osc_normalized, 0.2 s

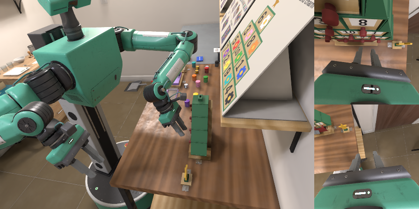R 413 -421 247, 50 9 -86, 18 -98 0, 40. L 553 -80 106, 48 2 -88, 3 -100 0, 26. Base. Camera 781 -629 697, -41 69 -59, 90 41 -14

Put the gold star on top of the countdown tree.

[0.000, 0.000, 0.000, 0.000, 0.000, 0.000, 0.27, -0.034, -0.199, 0.001, 0.010, 0.061, -0.365, 0.53, 0.000, 0.000, 0.000]
